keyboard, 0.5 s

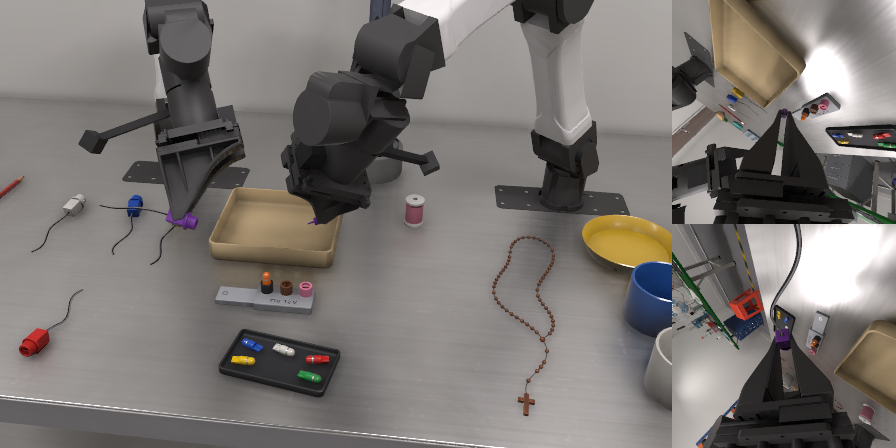R -187 469 728, 24 71 -66, -5 69 72, 15. L -11 494 762, -54 81 23, 20 39 -90, 9. Camera 1393, 0 55 83, 100 -1 0

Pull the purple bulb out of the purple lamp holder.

R> a24 f17 s23 i7 e22 l14 x3 L> a11 r1 s49 k7 q1 j2 x3
